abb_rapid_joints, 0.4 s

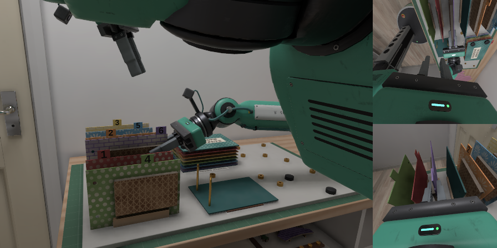R joints 54 15 -80 95 -100 30 -28, 497 214 972, 1 91 -42, 100 0 2, 11. L joints 108 69 -95 122 120 -85 120, 435 262 1177, -14 -35 -93, 92 -40 1, 27. Torso joints 720. Base. Camera -116 355 1211, 91 -33 -26, -34 -94 2
T_ROB_R: MoveAbsJ [54.0,14.6,-79.7,95.2,-100.5,30.3,-28.0], vmax, fine, tool0;
T_ROB_R: g_MoveTo 10.7;
T_ROB_L: MoveAbsJ [107.7,68.8,-95.1,121.9,120.1,-84.7,119.9], vmax, fine, tool0;
T_ROB_L: g_MoveTo 26.6;
Set_torso [720.4];
Set_base [0.0,0.0,0.0];

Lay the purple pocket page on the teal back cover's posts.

T_ROB_R: MoveAbsJ [58.0,18.4,-76.9,102.5,-101.2,34.3,-21.2], vmax, fine, tool0;
T_ROB_R: g_MoveTo 7.9;
